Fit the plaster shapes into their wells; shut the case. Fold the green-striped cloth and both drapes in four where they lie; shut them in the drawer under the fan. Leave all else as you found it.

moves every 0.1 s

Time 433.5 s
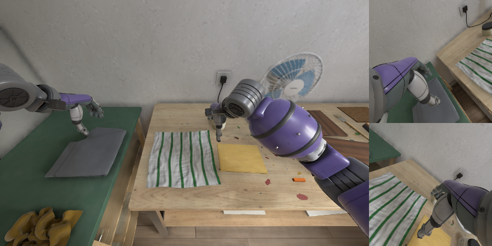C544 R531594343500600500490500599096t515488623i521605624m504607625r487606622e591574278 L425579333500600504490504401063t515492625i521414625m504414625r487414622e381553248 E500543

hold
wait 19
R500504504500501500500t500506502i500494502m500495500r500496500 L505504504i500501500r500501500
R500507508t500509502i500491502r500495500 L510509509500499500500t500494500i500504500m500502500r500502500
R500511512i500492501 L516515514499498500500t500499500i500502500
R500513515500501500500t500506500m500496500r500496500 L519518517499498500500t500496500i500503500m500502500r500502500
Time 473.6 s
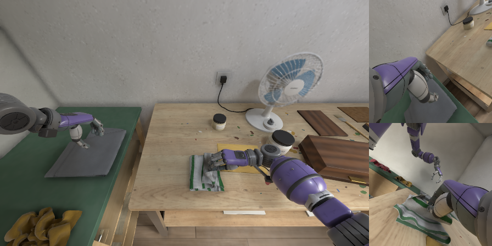C544 R531631319432573499427432499000t515546621i518558625m504554624r488552622e593591255 L421594328500600500470500404043t515482624i521424626m504423626r487424622e378549239 E500543

R502499500500500492500t500487503i502503500m500507501r500507499
R503500500500500491500i502501500m500505501r500506500
R503501500500500490500t499481502i501508500m500510501r500508500
R504501500500500489500t500493501i501503501m500503501r500504500
R506500500500500489500t500493500i500507500m500507500r500508500
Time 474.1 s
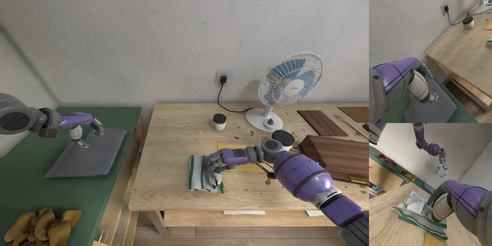C544 R533632319445583499417445499019t515529624i521563625m504563625r488562622e597588255 L421594328500600500470500404043t515482624i521424626m504423626r487424622e378549239 E500543

R507500500500499490500t500499500i500502500m500502500r500504500
R507500500500500489500t500496500i500505500m500505500r500506500
R507500500500500488500r500503500
R508501500500500488500
R509501500500500489500
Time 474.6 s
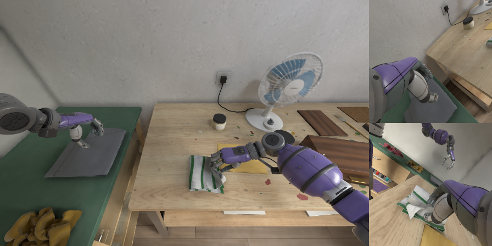C544 R537632319463593499407463499028t515526624i521568625m504568625r488569622e602583256 L421594328500600500470500404043t515482624i521424626m504423626r487424622e378549239 E500543

R510502500500500490500
R510501500500500491500
R510502500500500492500
R510501500500500493500
R506500500500500496500
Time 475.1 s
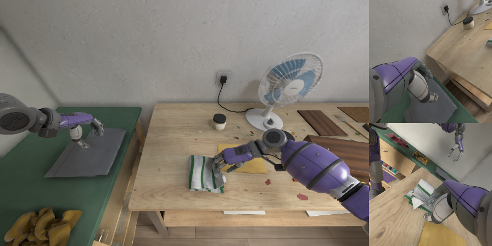C544 R543633319479598499402479499028t515525624i521568625m504569625r488569622e605579257 L421594328500600500470500404043t515482624i521424626m504423626r487424622e378549239 E500543

R502500500
Re502497502
hold
hold
R503499500501500499500
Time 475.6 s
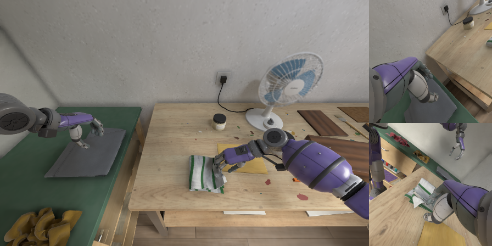C544 R544633319480598499402480499028t515525624i521568625m504569625r488569622e605578257 L421594328500600500470500404043t515482624i521424626m504423626r487424622e378549239 E500543

R507497500501500497500
R507493501500500496500
R505489502500500495500
R501484504500500494500
R497480505500500494500
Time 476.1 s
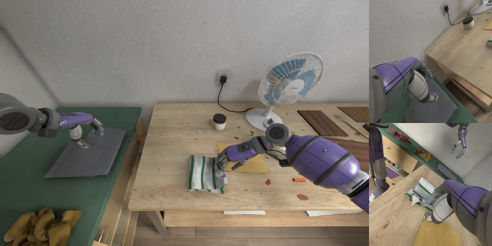C544 R547629320488599500401488499028t515525624i521568625m504569625r488569622e607575258 L421594328500600500470500404043t515482624i521424626m504423626r487424622e378549239 E500543

R489479508500500495500
R482481510500499495500
R475486510500499496500
R471492510500500497500
R471500507
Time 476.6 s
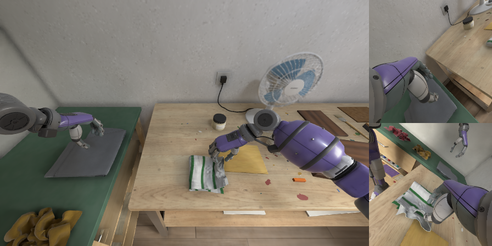C544 R537620325496600500400496498028t515525624i521568625m504569625r488569622e602574267 L421594328500600500470500404043t515482624i521424626m504423626r487424622e378549239 E500543

R475505505
R485504503
hold
hold
hold
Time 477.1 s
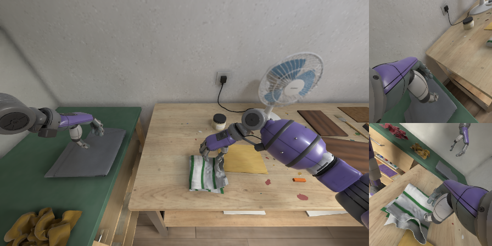C544 R530622326496600500400496499028t515525624i521568625m504569625r488569622e598576270 L421594328500600500470500404043t515482624i521424626m504423626r487424622e378549239 E500543

hold
R497505499t500503500i500497500m500497500r500497500
R495510498t501505499m500499499r500494500
R495513497499500499500t501515497i499492498m500496499
R496513498t500504500i500496500m500496500
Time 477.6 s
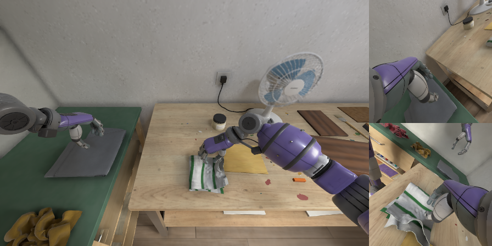C544 R528626325497600499400497499016t515534623i521563625m504566624r488564622e597578270 L421594328500600500470500404043t515482624i521424626m504423626r487424622e378549239 E500543

R498514498i500496500r500496500
R502515498t500498502i500498501m500496501r500496500
R505515498t500501501i500496500m500495500
R508513498t500502500i500498500m500499500r500498500
R510510499t501512497i500493498m500496499
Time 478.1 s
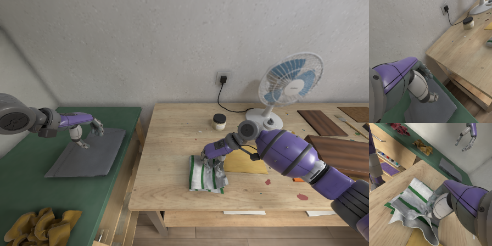C544 R531633324497600499400497499011t515534624i521559625m504560625r488559622e596580268 L421594328500600500470500404043t515482624i521424626m504423626r487424622e378549239 E500543

R512508500t500502500i500499500m500498500
R512506500t500506498i500497499m500498499
R512504500t499496501i500503501m500500501
R513503500i500502501
R513502500i500502501m500500501
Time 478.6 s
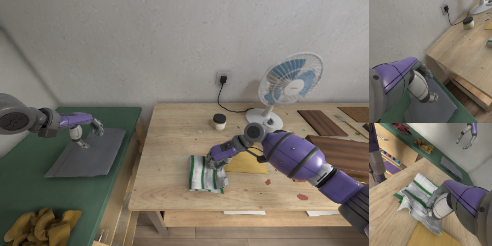C544 R537636324497600499400497499007t515537624i521558625m504559626r488559622e598580266 L421594328500600500470500404043t515482624i521424626m504423626r487424622e378549239 E500543

R513502500t500498501
R513502500
R513502500
R513501501
R513500501
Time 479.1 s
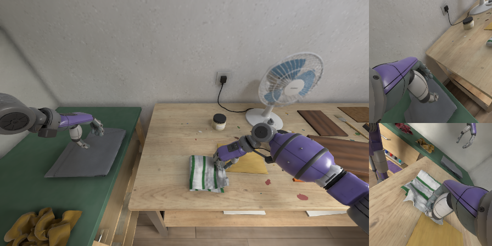C544 R544636325497600499400497499008t515535625i521558626m504558626r488559622e601579264 L421594328500600500470500404043t515482624i521424626m504423626r487424622e378549239 E500543

R513499500
R512495500
R512490500t500498500i500502500m500502500r500502500
R510482500
R508474499e512485498
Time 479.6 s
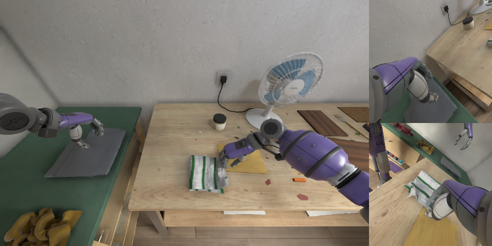C544 R550631325497600500400497499011t515534625i521560626m504560626r488561622e604576262 L421594328500600500470500404043t515482624i521424626m504423626r487424622e378549239 E500543

R507466498t500496500i500504500m500504500r500504500
R506464497i500503500r500503500
R503476498
R502491499
hold
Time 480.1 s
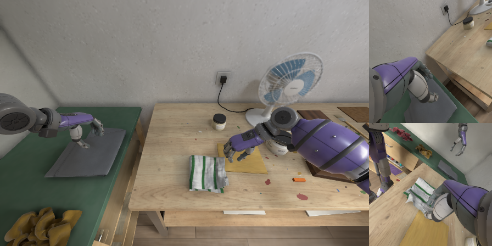C543 R552619324497600499400497499018t515530625i521563626m504564626r488564622e609570262 L421594328500600500470500404043t515482624i521424626m504423626r487424622e378549239 E500543

hold
R502496501500504500500t500498500i500502500m500501500r500502500
R505491501500509500500
R508485501500514499500t500495500i500505500m500505500r500505500
R510482502500516499500t501498500i500501500m500502500r500501500
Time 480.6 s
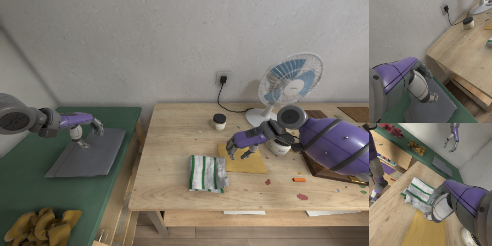C544 R555615324498600500401498514024t514527625i521566626m504566626r488567622e611568259 L421594328500600500470500404043t515482624i521424626m504423626r487424622e378549239 E500543

R511481502500518499500t501494500i500506500m500506500r500506500
R511482502500518499500t500499500i500501500m500501500r500501500
R512482502500518499500t500494500i500507500m500506500r500507500
R512482503500518499500t500499500i500501500m500501500r500501500
R512486502500518499500t500493500i500506500m500506500r500506500
